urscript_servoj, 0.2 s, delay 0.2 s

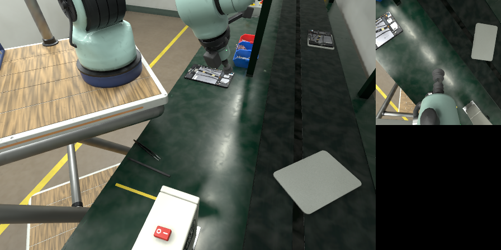R joints 67 20 22 143 90 13 24, 529 -248 247, 46 1 -89, 32 -94 15, 40. Camera 226 -644 546, 30 63 -72, 90 -43 0
servoj([1.1669, 0.3435, 0.3782, 2.4938, 1.5639, 0.2317, 0.4215])
rq_move(0)

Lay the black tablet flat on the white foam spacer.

servoj([0.7236, 0.3733, 0.3499, 2.4502, 1.1976, 0.0779, 1.0865])
